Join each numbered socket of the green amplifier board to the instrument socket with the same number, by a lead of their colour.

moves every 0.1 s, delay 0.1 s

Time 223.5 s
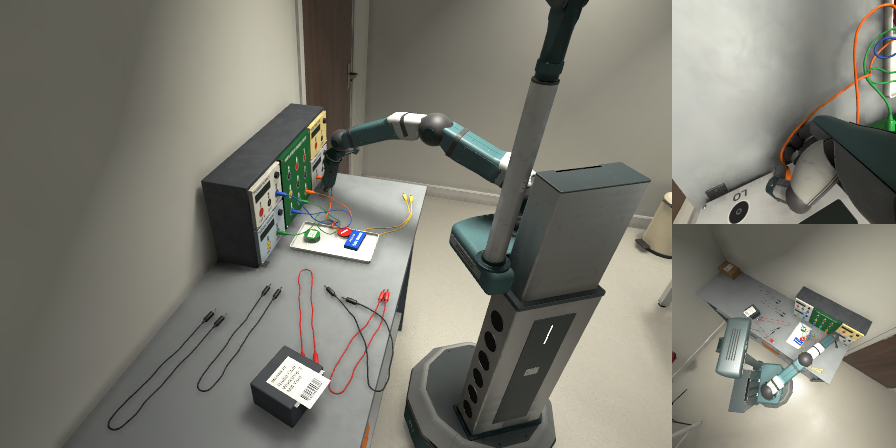C536 R487705612467557575489577437006t520532606i518561607m506544571e573623543

R513486491t499499499
R520479488499501500500t500501498i500498500m500500501
R528478489499503500500t501500499i500499500
R536481489499508503500i500501500
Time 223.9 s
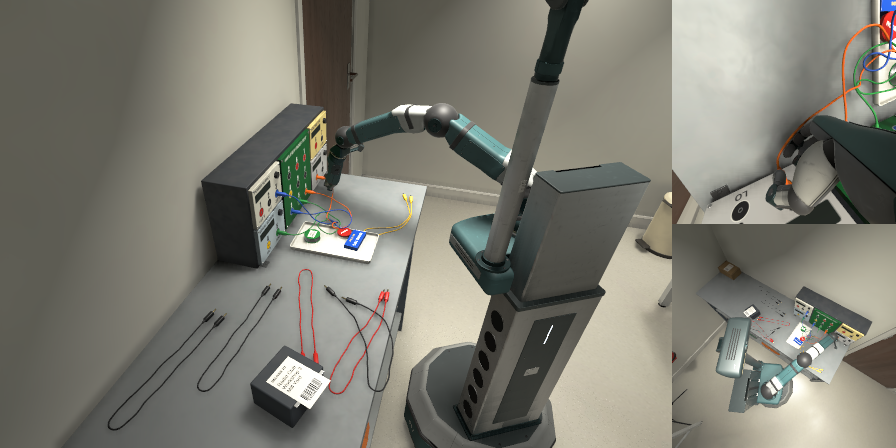C536 R492700609467557576488577437011t517528607i517565608m506544574e577613540

R541487488498515508500i500501500
R546494487497521512500
R548500487496525515500
R550502487495527517500
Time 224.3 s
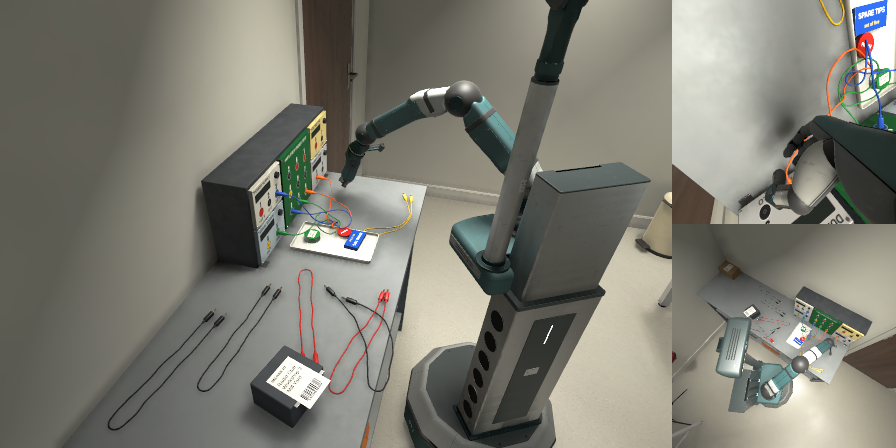C536 R510694603477555580467573440012t517528606i517566608m506544574e589595535

R551503487494528517500
R551503487493528518500
R551502487493527519500
R551502488493527520500
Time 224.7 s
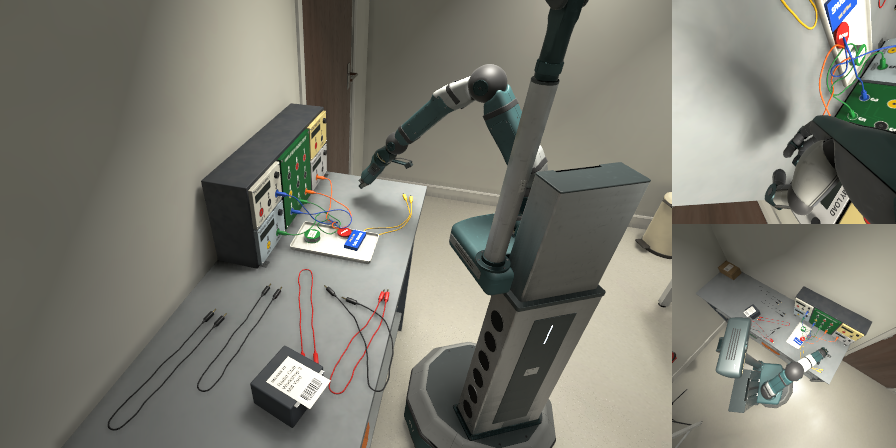C536 R533695597496558581427553457012t517528606i517566608m506544574e602584529

R551502489493526520500
R551502489493526521500
R549503490494525521500
R543507492495522519500
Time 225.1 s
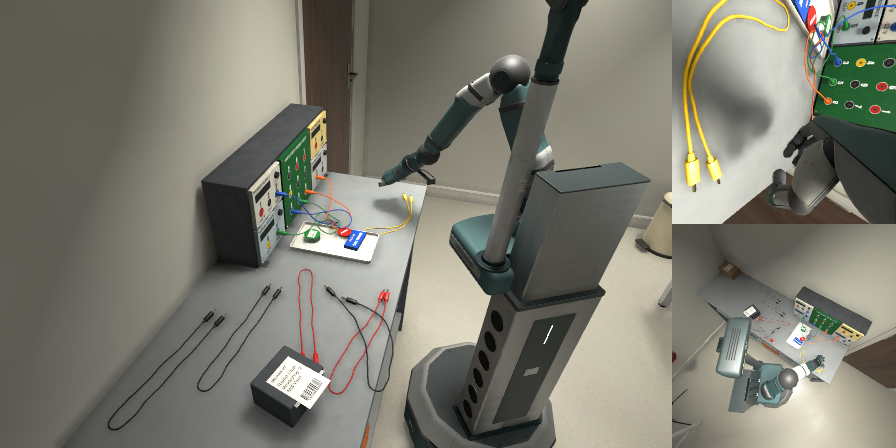C536 R555696591507567574403523488012t517528606i517566608m506544574e613577524

R536513494495518515500
R521517497497510508500
R508518500500503503500
R502512501
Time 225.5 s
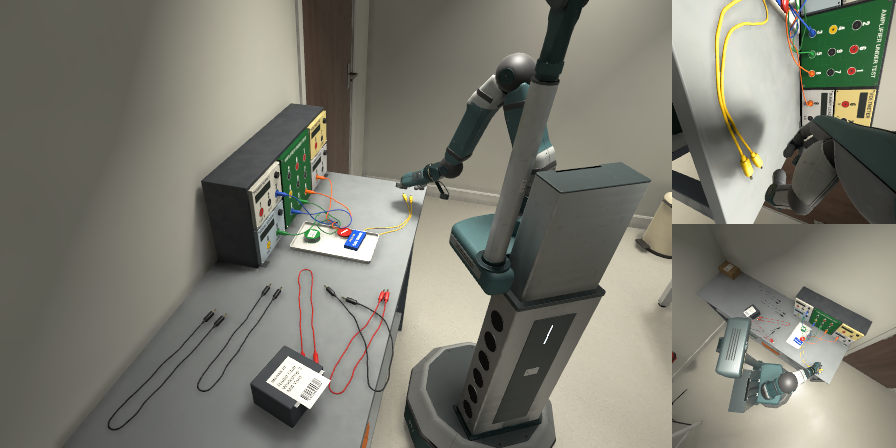C536 R570701587509574567401500513012t517528606i517566608m506544574e615577526

R501504501500500500500
hold
hold
hold
